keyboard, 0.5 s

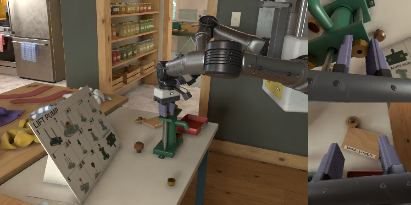R 117 404 1435, -73 62 29, 37 0 93, 57. L 61 436 1115, 0 100 0, -82 0 -57, 25. Base. Camera 617, 1 33 94, 100 -3 0

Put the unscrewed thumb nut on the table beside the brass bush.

L> q64 x25
